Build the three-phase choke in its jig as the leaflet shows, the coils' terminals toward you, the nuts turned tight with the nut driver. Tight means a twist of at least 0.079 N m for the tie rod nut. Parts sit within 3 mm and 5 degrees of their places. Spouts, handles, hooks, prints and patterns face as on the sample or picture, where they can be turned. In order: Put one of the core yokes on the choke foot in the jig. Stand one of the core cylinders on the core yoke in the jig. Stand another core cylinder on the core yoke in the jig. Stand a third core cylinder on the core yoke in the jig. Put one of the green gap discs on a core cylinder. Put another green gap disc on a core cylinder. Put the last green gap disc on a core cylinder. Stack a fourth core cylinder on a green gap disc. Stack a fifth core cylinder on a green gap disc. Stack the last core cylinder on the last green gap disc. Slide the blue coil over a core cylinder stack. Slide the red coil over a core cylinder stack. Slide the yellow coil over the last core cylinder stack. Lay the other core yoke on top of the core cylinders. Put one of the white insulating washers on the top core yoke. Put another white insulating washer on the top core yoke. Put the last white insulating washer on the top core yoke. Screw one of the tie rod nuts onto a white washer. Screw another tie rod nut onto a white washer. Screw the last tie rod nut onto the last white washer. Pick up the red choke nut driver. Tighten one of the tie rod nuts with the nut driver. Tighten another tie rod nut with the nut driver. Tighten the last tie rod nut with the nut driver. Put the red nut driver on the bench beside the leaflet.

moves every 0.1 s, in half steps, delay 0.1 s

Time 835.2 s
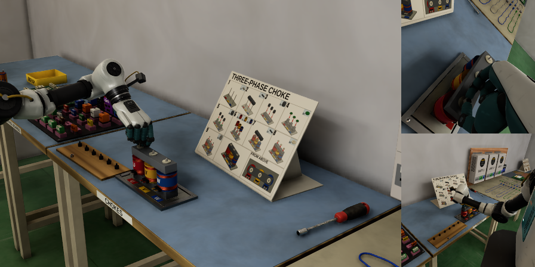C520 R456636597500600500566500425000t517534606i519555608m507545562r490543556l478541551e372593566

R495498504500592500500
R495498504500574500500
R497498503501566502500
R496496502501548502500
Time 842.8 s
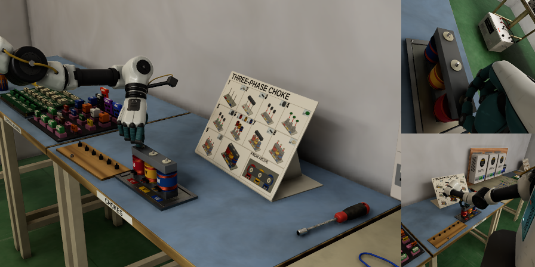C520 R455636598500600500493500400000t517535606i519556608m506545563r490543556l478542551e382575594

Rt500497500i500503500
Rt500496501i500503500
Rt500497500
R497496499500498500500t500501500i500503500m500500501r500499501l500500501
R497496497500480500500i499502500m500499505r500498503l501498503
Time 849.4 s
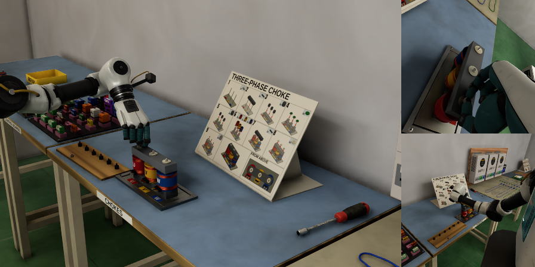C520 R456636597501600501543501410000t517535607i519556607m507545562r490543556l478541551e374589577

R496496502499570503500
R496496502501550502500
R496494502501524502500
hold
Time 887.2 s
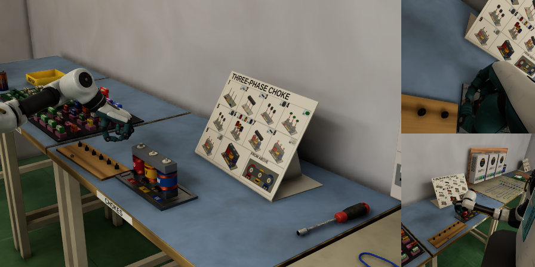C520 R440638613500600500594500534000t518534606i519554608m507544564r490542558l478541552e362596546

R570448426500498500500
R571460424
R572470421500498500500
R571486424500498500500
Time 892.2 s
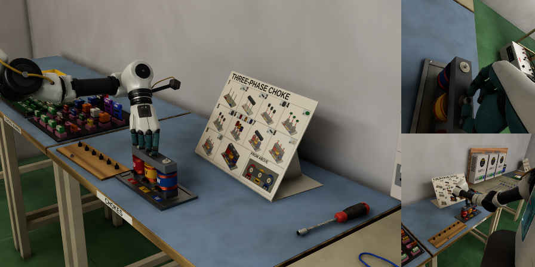C520 R465636584500600500530500405004t517533606i518561608m507543568r490541559l478541554e382582577

R501494497500418500500m500500502r500500504
R501496497500416500500m500501502l500500501
R502496499502416499500
R502496499502416499500t500501500
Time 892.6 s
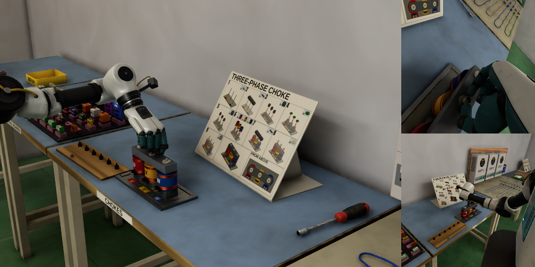C520 R466636583500600499577500436005t517532607i518561608m506543572r490541565l479540558e377588556

R503496501502414499500
R503496503500416500500
R503496503500416500500
R503496503503416501500
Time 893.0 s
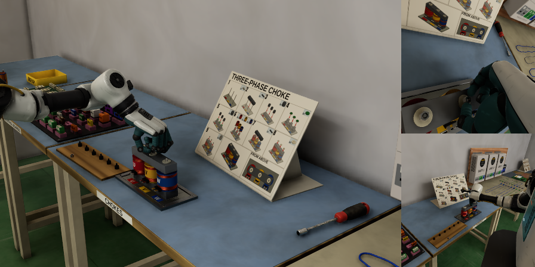C520 R466636583500600499600500492004t518533607i518561608m506544573r490541565l478540558e377580536

R503496503503420501500
R503494503502430499500
R503494503502436499500
R501496502500440500500
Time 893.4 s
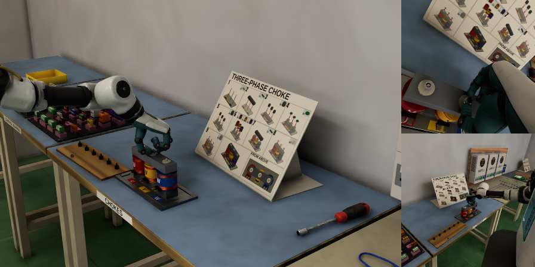C520 R467636584500600500585500552005t517533607i518561608m506544573r490541565l478540558e382567527

R499496503500442500500
R499494503500442500500t500501499
R497494503500442500500
R496496506500438500500
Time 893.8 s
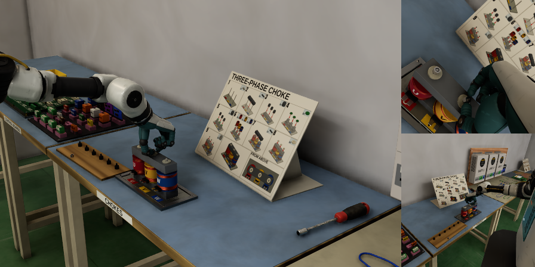C520 R468636584500600500557500582004t517533607i518561608m506544573r490541565l478540558e386565531

R496496506500440500500
R494496507500450500500
R494496505500464500500
R495496502500470500500
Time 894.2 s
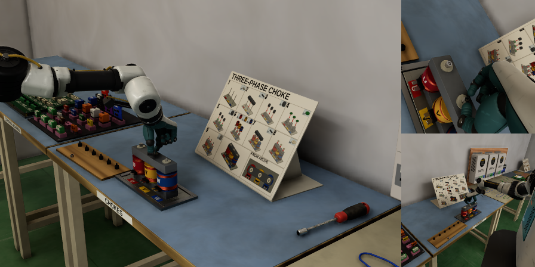C520 R468636585500600500525500597004t517533606i518561608m506544573r490541565l478540558e389567540

R496496500498472501500
R496496500497472499500
R495494502499474498500
R491494504500484500500
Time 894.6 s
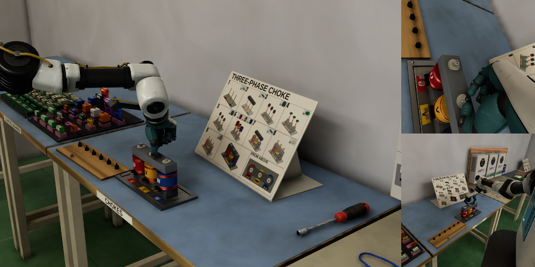C520 R468636585501600500502500600004t517534606i518561608m506544573r490541565l478540558e395564557

Rr500500501l501499501
hold
hold
R490494498t501499501i501495500m500500501
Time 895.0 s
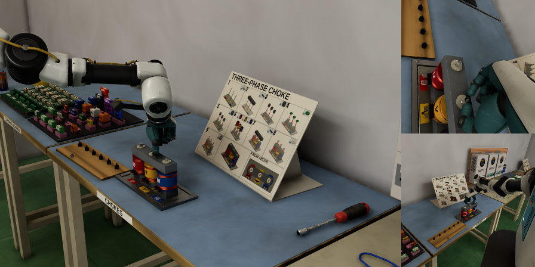C520 R468636586500600500497500600004t517533606i518561608m506544573r490540566l479539559e395563560

R492494497499502498500
R494494496499514498500i500494500
R494494496500526500500i501495500
R492496497500532500500t500500499i501495499
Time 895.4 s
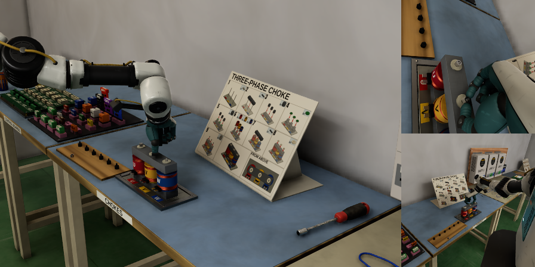C520 R468636585501600500501500600003t518532607i519556608m506544574r490540566l479539560e394565555

R493494499500532500500t500503498i501498498
R495496498500532500500t500505498i500496497m500500498r500500498l500501498
R495496498502532499500t501507497i501494496m500500497r500500497l500500497
R495494498502540499500m500500497l501500497
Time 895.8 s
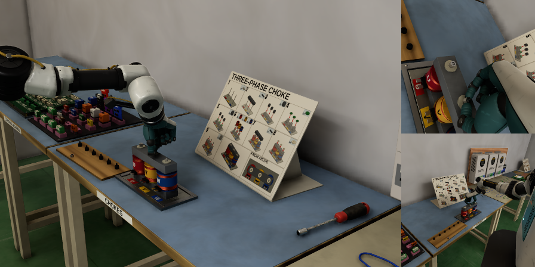C520 R467636585500600499523501597001t518534606i519555608m506544574r490540565l479539559e389567541

R495496498500548500500t501506497i501493496m500500497r500500497l501500497
R495496498499554498500t501506498m500500497r500500497
R497494497499556498500m500500497l500500498
R497494499499558498500i501494497m500500497r500500497l500500498
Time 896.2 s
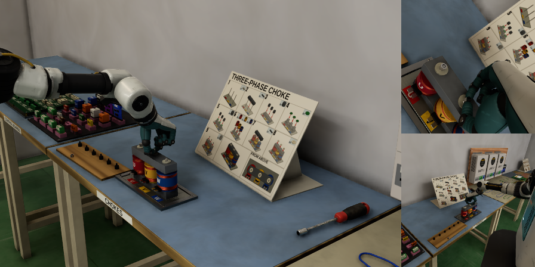C520 R467636584500600500553500585000t517535606i519555608m506544570r491540561l479539555e386565530

R497496499499558498500
R497496499501558497500m500500497r499501497l500501498
R497496499501560497500
R497496497499570498500m500500497
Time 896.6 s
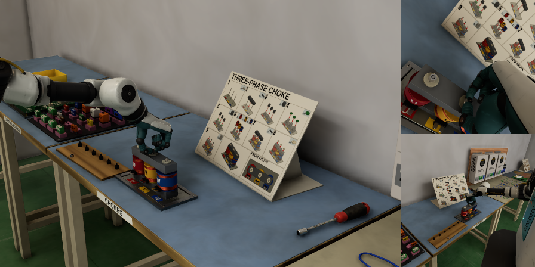C520 R467636584500600500582500557000t517535606i519555608m506544566r490540558l479540553e382567526

R497496497499582498500m500501498r500501499l500501499
R497496497499590498500
R497496497499600498500
R495496498500606500500r500501499l500501499
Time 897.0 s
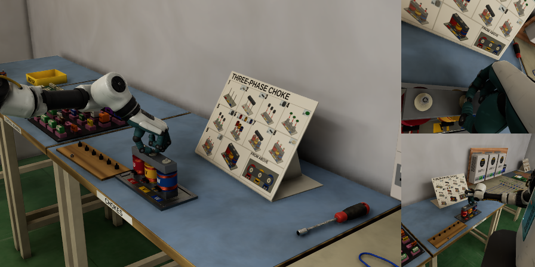C520 R466636584500600500600500505000t517535606i519555608m506545563r490542557l478541552e377577532

R496496500498608501500
R494496501498608501500
R495496502497608499500
R495496502497596499500
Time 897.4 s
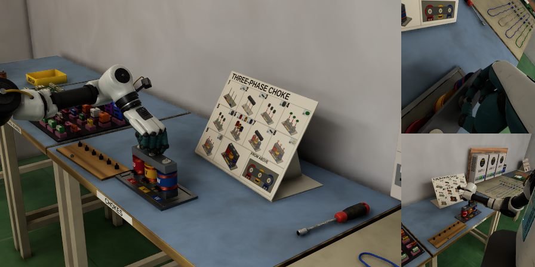C520 R466636584500600501569501428000t517535606i519554608m506545563r490542556l478542551e378587563

R495494502498580501500
R494494501498568501500
R495494502498556501500
R495494502498532501500t502505497r500501500
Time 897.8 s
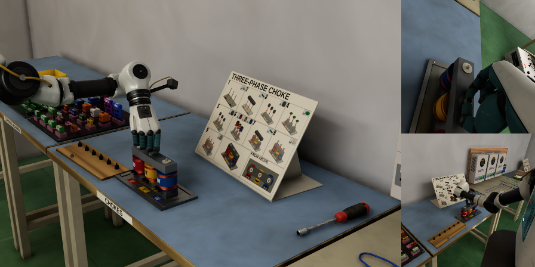C520 R465636584501600500520500402000t517535606i519554608m506545563r490542556l478542551e384578582

Rt502504498i501496498
Rt502505498i501495497
Ri501494497
Rt501503499i501496498
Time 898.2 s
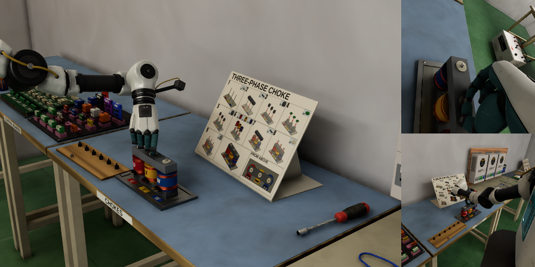C520 R465636584500600500511500401000t517535606i519555608m506545563r490543556l478542551e385576585

Rt500501500i500499500
Rt500498500i500502500
Rt500496501i499503499
hold
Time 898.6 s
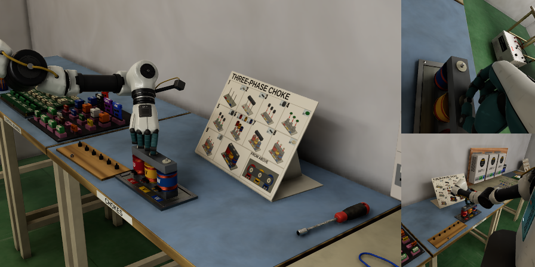C520 R465636584500600500511500401002t517533606i519557609m506545563r490543556l478542551e385576585

Rt500500499
R497496497500490500500t500502499i500501500
R498496496500466500500
R498496495500446500500i500501500m500500501
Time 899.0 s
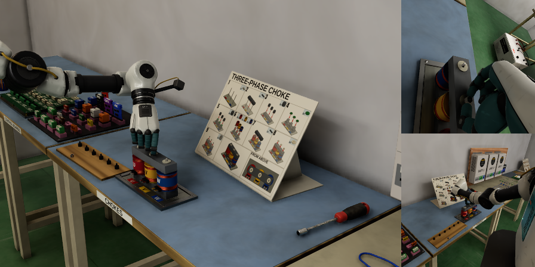C520 R466636584500600500521500402004t517533606i518559608m506545563r490543556l478542551e383580581

R496496495500434500500i500502500m500499505r500500503l500499501
R498496496502420499500m500500506r500498506l501498505
R501496497502406499500m500499505
R501496497500398500500r500498503
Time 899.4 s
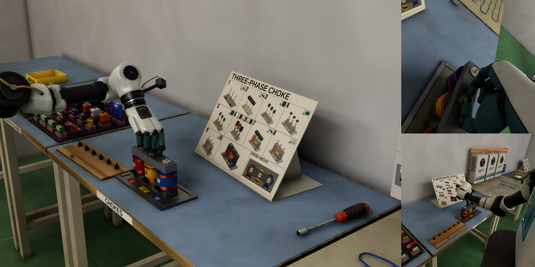C520 R466636584500600500564500423004t517533606i518561608m506544568r490542560l478540554e378587566

R502496499500394500500
R503496501500392500500l500500501
R503494503503394501500
R502494504503404501500
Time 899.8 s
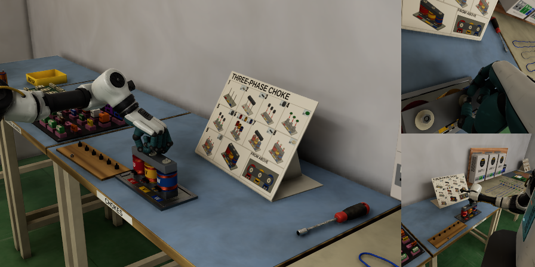C520 R466636583500600499599500489004t517533606i518561608m506543570r490541562l479540556e376583540

R502494504502412499500
R502496504502420499500m500500501r500500501l500500501
R503494503502432499500m500500503r500500502l500500502
R503494501500442500500m500500503
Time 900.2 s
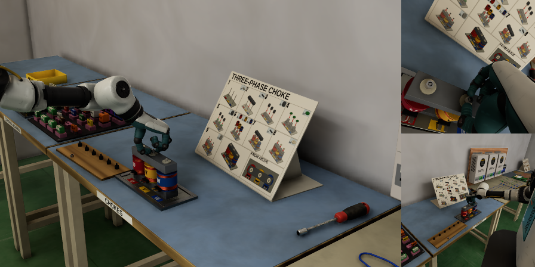C520 R466636584500600499587500549004t517533606i518561608m506543570r490540563l478540557e380570527

R500496500500444500500r500500502
R498496501500444500500m500500502r500500502l500500501
R499494503500442500500
R497496503501442502500
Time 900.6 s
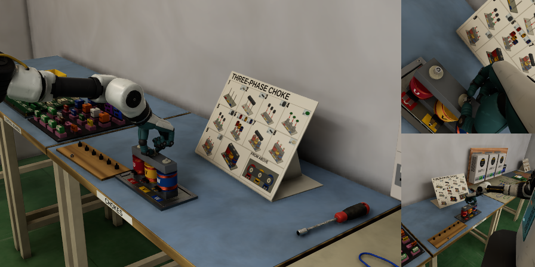C520 R467636584500600499561500579004t517533606i518561608m506543573r490540565l478540559e384565528

R496496506501444502500l501499501
R495496504500452500500
R495494504499462498500
R496496502500466500500
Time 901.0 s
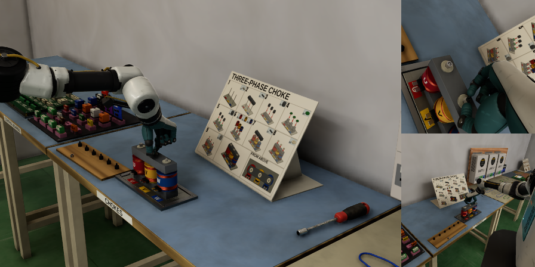C520 R467636585500600500526500597004t517533606i518561608m506543574r490540566l479539560e389567539

R496496502500466500500
R495496502500468500500
R496496500499468498500
R492494501498476501500
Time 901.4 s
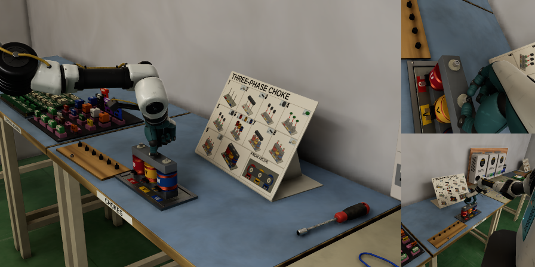C520 R468636585500600500505500600004t517533606i518561608m506543574r490540566l479539560e392566550

hold
hold
hold
hold
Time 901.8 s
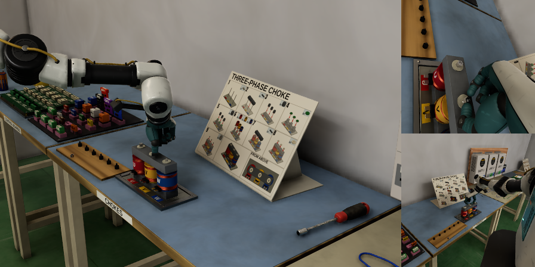C520 R467636585500600500497500600004t517533606i518561608m506543574r490540566l479539560e395563559

hold
Rt500505500i500495500
R492494497499502498500
R492494497499514498500t500499500i500495500
R493496499502528499500
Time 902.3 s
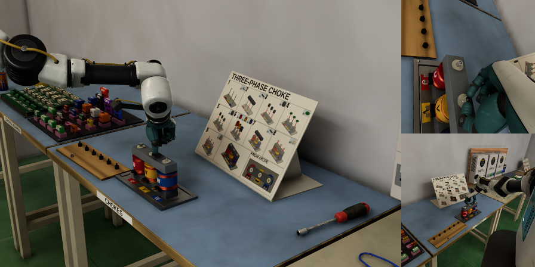C520 R467636585500600499499501600000t517535607i518557608m507543574r490540566l479539560e393565554

R493496499502534499500t501500498i501498498
R493496499500534500500t501504498i501496497m500500498r500500498l500500498
R495494498500534500500t501506497i501494496m500500497r500500497
R496494500500536500500i501495497m500500497l501500497
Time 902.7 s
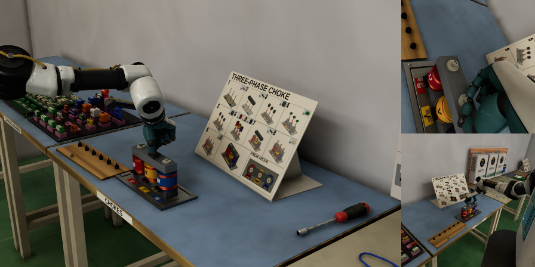C520 R467636585500600499519500598000t517534606i519556608m507543574r490540565l479539559e390567543

R497496499499544498500t501506498i501494497m500500497r500500497
R497494497501552497500m500500497r500500497l501501497
R495494498502556499500m500500497
R497496499500558500500m500500497r500500497l500500498
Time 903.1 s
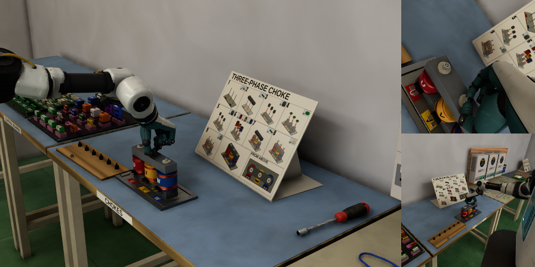C520 R467636584500600499548501588000t517535606i519555607m507543569r491540562l480539556e386565531

R497496499500558500500m500500497l500500498
R496496500501558497500i501494497m500500497r499501497l500500498
R496496500501558497500
R497496499499566498500m500501498l500501499
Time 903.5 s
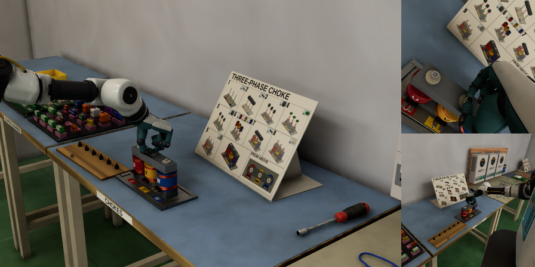C520 R466636584500600500582500557000t517536606i519556608m507543565r490541558l479540553e381567526

R497496499499578498500
R497496499499588498500m500501498r500501499l500501499
R497496499500596500500
R496496500498604501500
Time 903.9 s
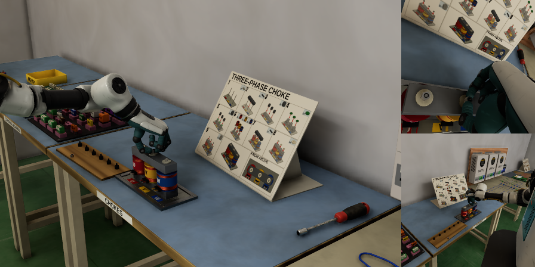C520 R466636584500600501599500513000t517536606i519556608m507544563r490541557l479541552e378576531

R496496502498608501500r500501499l500501499
R496496502497608499500
R496496502497606499500
R495496502498604501500
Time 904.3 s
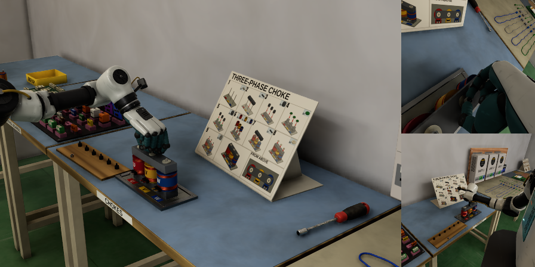C520 R466636584501600501576500435000t517535606i519555608m507545562r490542556l478542551e377588560

R495494502499588503500
R495494502499572503500
R496494502498562501500
R496494502498546501500
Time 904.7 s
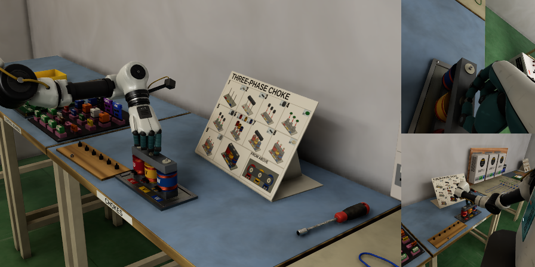C520 R466636584501600501532501405000t517535606i519555608m507545562r490542556l478542551e382583576

hold
hold
Rr500501500
Rt501503499i501498499
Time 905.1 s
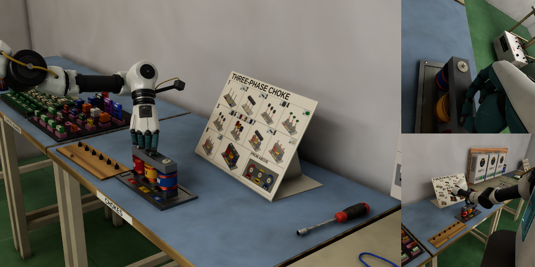C520 R466636584501600500512500401000t517535606i519555608m507545562r490542556l478542551e385576585

Rt500499500i500501500r500499500
Rt500497500i500502500r500499500
Rt500497501i499503500
Rt500498500
Rt500501500i499503500m500500501r500500501l500500501
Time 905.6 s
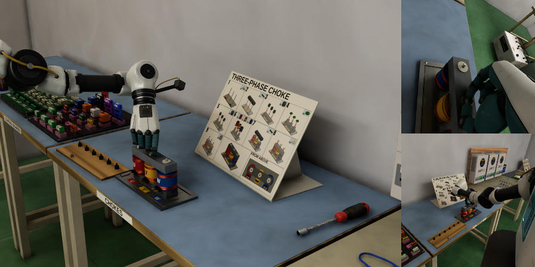C520 R466636584501600500512500401003t517532606i519557608m507545562r490542556l478542551e385576585

R494496501500486500500m500499506r500499504l500498504
R496496500500462500500t501501500m500499508r500499503l500499503
R497496497500446500500i500501500m500499507r500499506l500499504
R497494497500436500500m499500506l500500503
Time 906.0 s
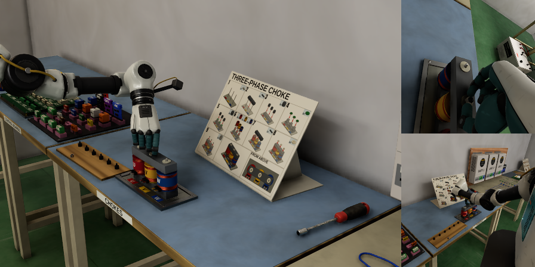C520 R466636584501600500524500403004t517533606i518560608m507543568r490541559l478541554e383580580

R498494496500420500500m500500502l500500503
R499496498500404500500m500500502r500500502
R499496498500396500500r500500503l501499503
R500496500500392500500t500501500
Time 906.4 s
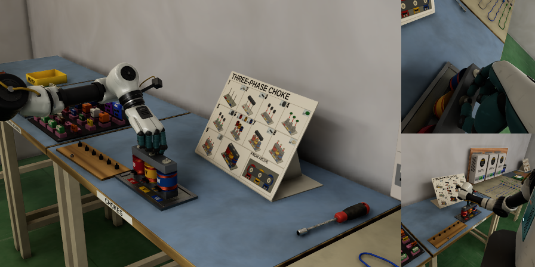C520 R466636584500600500578499438004t518533606i518561608m507543573r490541564l478540557e376587552

R501496502501394502500
R501496502503396501500m500501501
R501496502503402501500
R501496502502410499500
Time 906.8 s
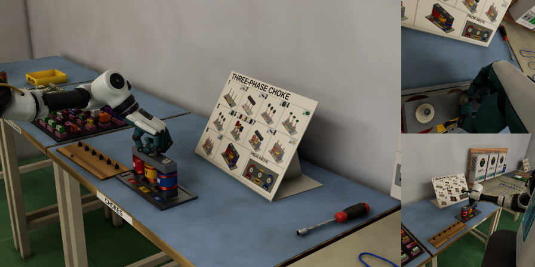C520 R466636584500600499600500509003t518534606i518561608m507543574r490541566l479539559e378575530

R502494504502422499500
R503494501502434499500
R503494501500442500500
R502496499500444500500
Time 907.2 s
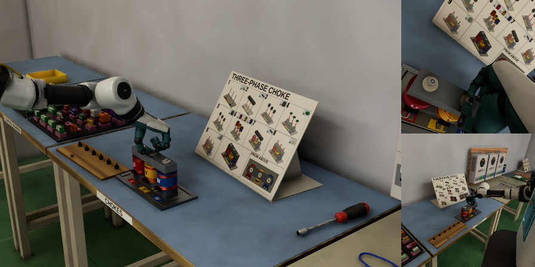C520 R466636584500600500581500559004t518534606i518561608m507544574r490541566l479539559e382566526

R501496502500444500500
R499496503500442500500
R495494504500442500500
R495496502501444502500
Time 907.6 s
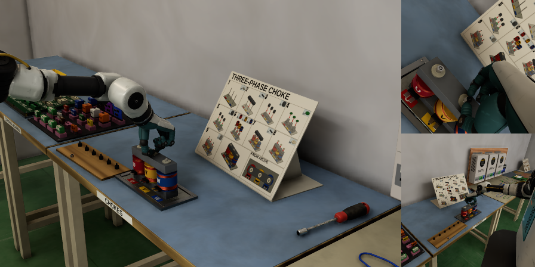C520 R467636584500600499555500583004t518534606i518561608m507544574r490541566l479539559e385565530

R495496502501454502500
R495496504500460500500
R496496502499462498500
R496496502499464498500
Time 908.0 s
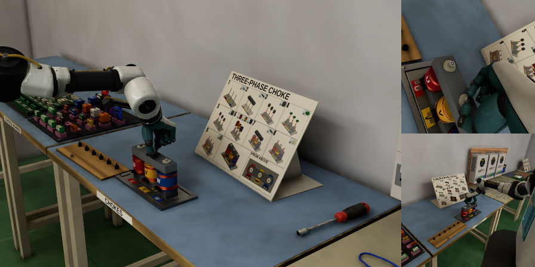C520 R467636585500600500520500598004t518533606i518561608m507544574r490541566l479539559e390567543

R496494500500466500500
R495496502500470500500
R493494503
R490494502498494501500
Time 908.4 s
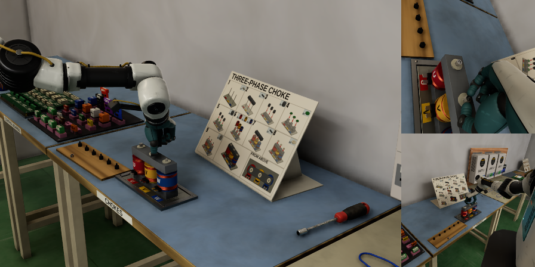C520 R467636585500600501500499600004t518534606i518561608m507544574r490541566l479539559e394565555

hold
hold
hold
hold
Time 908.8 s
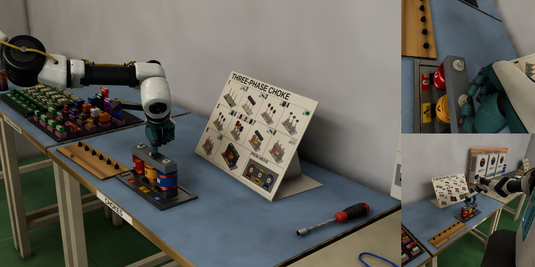C520 R467636585500600500497500600004t517533607i518561608m507544574r490541566l479539559e395564558

Rt500504500i500495500
hold
Rt500499500i501495500
Rt500499499i500499499
Rt501502498i501498498m500500499r500500499l500500499
